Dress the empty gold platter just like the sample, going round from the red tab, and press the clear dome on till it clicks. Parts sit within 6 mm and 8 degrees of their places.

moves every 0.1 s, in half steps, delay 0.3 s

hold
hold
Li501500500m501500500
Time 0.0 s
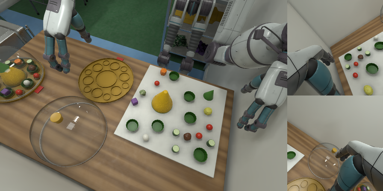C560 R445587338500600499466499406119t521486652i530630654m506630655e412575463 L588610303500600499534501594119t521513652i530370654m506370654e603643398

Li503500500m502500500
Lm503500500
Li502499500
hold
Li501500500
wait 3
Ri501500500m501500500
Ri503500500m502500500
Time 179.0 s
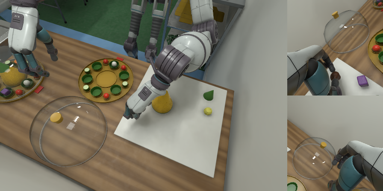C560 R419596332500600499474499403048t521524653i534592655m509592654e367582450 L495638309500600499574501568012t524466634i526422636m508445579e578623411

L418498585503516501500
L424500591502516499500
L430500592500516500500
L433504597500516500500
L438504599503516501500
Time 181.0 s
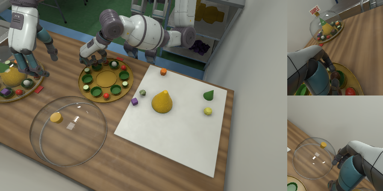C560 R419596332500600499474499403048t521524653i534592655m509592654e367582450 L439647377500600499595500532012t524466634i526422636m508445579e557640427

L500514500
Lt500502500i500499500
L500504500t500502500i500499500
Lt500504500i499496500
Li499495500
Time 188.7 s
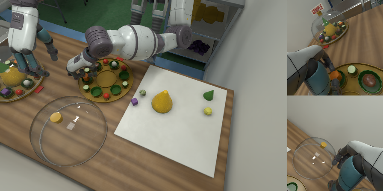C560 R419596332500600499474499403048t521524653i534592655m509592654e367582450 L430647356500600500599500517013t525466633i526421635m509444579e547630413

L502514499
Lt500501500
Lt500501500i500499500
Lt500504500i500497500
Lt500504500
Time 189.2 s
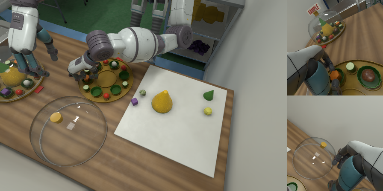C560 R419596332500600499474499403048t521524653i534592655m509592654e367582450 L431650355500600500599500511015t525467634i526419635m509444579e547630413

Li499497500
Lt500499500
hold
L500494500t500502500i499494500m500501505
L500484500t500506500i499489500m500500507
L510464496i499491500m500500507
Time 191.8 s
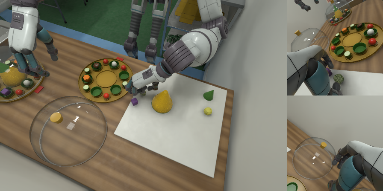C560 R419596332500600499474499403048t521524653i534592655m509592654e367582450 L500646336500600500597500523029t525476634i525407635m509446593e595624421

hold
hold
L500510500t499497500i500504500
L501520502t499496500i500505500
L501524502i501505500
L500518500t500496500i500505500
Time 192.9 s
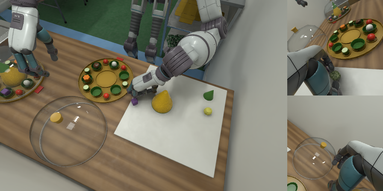C560 R419596332500600499474499403048t521524653i534592655m509592654e367582450 L501651336500600500597500523020t524470634i525415635m509446593e595625423

Lt500497500i500502500
Lt500500499i500501499
Lt500498498i500503498m500500497
Lt501496498i501505498m500501496
L498494501i501505498m500500496
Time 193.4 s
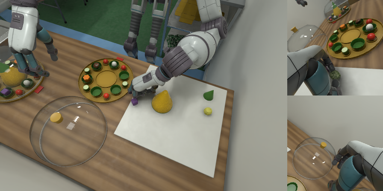C560 R419596332500600499474499403048t521524653i534592655m509592654e367582450 L501651336500600500597500523013t524467634i526421636m509446593e595625423

L497480499t500494498i501507498m500500496
L478466499500498500500m500500496
L446460500500496500500m500500496e460502477
L412464502500494500500m500500496
L391472501500494500500m500500496
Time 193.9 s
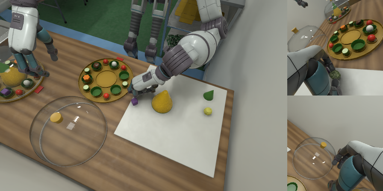C560 R419596332500600499474499403048t521524653i534592655m509592654e367582450 L500649336500600500597500523012t524466633i526421635m509446587e595625422

L382482502500492500500i501508497m500500496
L377490502500492500500
L379494501498492501500m500499498
L379496501498492501500
L387506503498492501500
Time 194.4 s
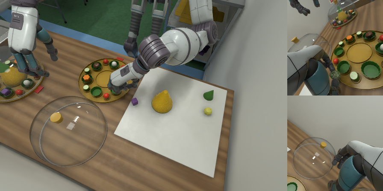C560 R419596332500600499474499403048t521524653i534592655m509592654e367582450 L476642337500600500596500528011t524466634i526422636m509446580e580626415

L399514503498494501500
L427526503498496501500
L458530500
L484528500498498501500
L497518499
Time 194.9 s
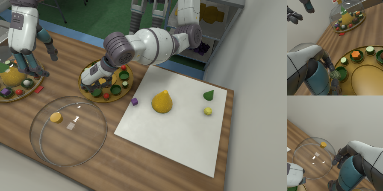C560 R419596332500600499474499403048t521524653i534592655m509592654e367582450 L449643337500600500594500534012t524466634i526422636m509445579e558627410

hold
hold
hold
L501506502t501497499i501504499
L501512502t499500500i500501500
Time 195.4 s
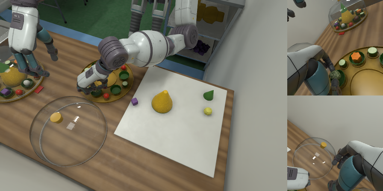C560 R419596332500600499474499403048t521524653i534592655m509592654e367582450 L445647337500600499594500535012t524466634i526422636m509445579e554628411

L501516502t500501500i500499500
L500514500
Lt500501500i500499500
Lt500502500i500499500
Lt500504500i499496500
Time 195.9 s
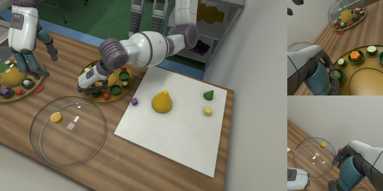C560 R419596332500600499474499403048t521524653i534592655m509592654e367582450 L445649337500600499594500535013t524467634i526420636m509445579e554629412

Lt500504500
Lt500502500i499496500
L500494500t500502500i499494500m500500501
L500482500t500504500i499490500m500501507
L505458497t500507503i499488500m500500507
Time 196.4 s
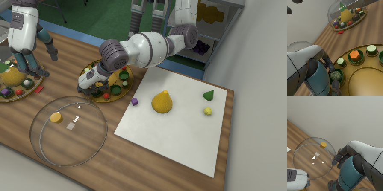C560 R419596332500600499474499403048t521524653i534592655m509592654e367582450 L445650337500600499594500535019t524471634i526418635m509445579e554629412

L514432496500498500500t500504501i499495500m500500508
L535416493500494500500t500501499m500500507
L564420489502488499500i500502500e532484487
L589436485502484499500m500500503
L603452484502482499500
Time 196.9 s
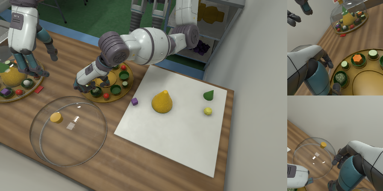C560 R419596332500600499474499403048t521524653i534592655m509592654e367582450 L447640337500600499593501536031t524477635i524406635m509446588e555627410

L611464482500480500500m500500501
L614474480500480500500
L615480481502480499500
L615486481502480499500
L617488480502480499500
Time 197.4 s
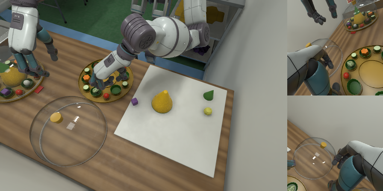C560 R419596332500600499474499403048t521524653i534592655m509592654e367582450 L470626333499600499587501549029t524476634i524407635m509446593e568624410

L617494480501480497500
L617496480501478497500
L615498481500478500500e565496533
L617500480500480500500e561496535
L615502481500480500500
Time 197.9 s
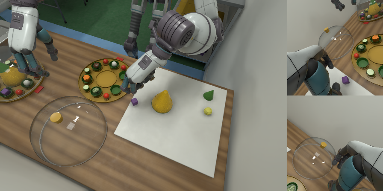C560 R419596332500600499474499403048t521524653i534592655m509592654e367582450 L499623328500600500577500563029t524476634i524407635m509446593e588622415

L617502480501480497500
L615506481501478497500
L617508480499478498500
L615514481500480500500
L615518481500480500500
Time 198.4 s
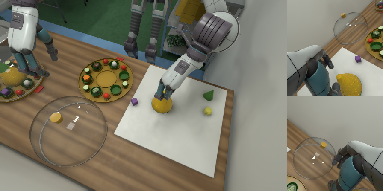C560 R419596332500600499474499403048t521524653i534592655m509592654e367582450 L528623323500600500565500576029t524476634i524407635m509446593e604621424

L613522482500480500500e539494537
L612532483499480498500e535498537
L607542484501480497500e529502536
L594558485501482497500
L574570487499486498500
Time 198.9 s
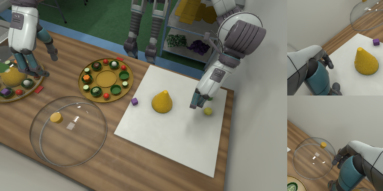C560 R419596332500600499474499403048t521524653i534592655m509592654e367582450 L557628318499600500550501587029t524476634i524407635m509446593e617618433

L547574492499492498500
L521566496
L504544500
L498522501
hold
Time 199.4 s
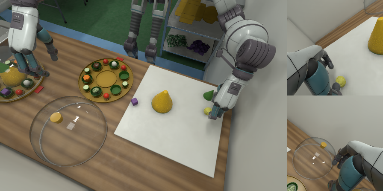C560 R419596332500600499474499403048t521524653i534592655m509592654e367582450 L576643315500600500539500592029t524476634i524407635m509446593e621620441

hold
hold
L500508500t500499500i500502500
L500514500t501495500i501505500
L500516500t500496500
L502512499t500497500i500505500
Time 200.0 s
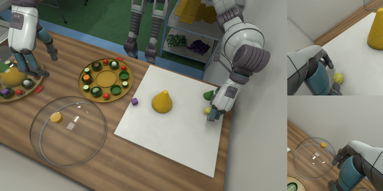C560 R419596332500600499474499403048t521524653i534592655m509592654e367582450 L576647315500600500539500592029t524476634i524407635m509446593e621622443

L500508500t500496500i500505500
L500504500i500505500
L500502500t500497500i501505500
Lt500497500i501505500
Li501505500
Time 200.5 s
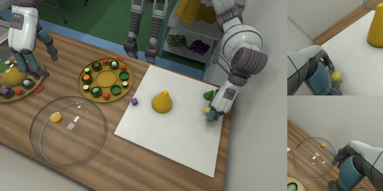C560 R419596332500600499474499403048t521524653i534592655m509592654e367582450 L576650315500600500539500592021t524471634i525414635m509446593e620622444

Lt500500499i500501499
Lt500498498i500503498m500500497
Lt501495497i501505497m500501496
Lm500500496
L500494500t500494499i501507498m500500496
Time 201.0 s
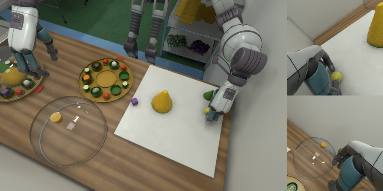C560 R419596332500600499474499403048t521524653i534592655m509592654e367582450 L576650315500600500539500592015t524469634i526420636m509446593e620623444

L500482500m500500496
L494460501m500500496
L487434506500502500500m500500496
L467422515500508500500
L443424530500514500500m500500496
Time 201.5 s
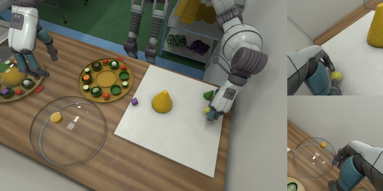C560 R419596332500600499474499403048t521524653i534592655m509592654e367582450 L576649315500600500539500592013t524466633i526420635m509446586e620622444

L423440547501518502500e496496490
L413454558501522502500e493504497
L409470565503522501500t501495498m500498498e491508501
L408480568502524499500e491508501
L407486566503524501500
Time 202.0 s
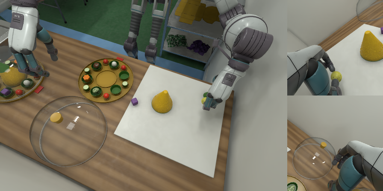C560 R419596332500600499474499403048t521524653i534592655m509592654e367582450 L566632321500600499547501589013t524466633i526420635m509446580e622619440

L405492563501524502500
L399496557501524502500
L395500550501526502500
L390502539501526502500e453518470
L387506527503526501500e441520461
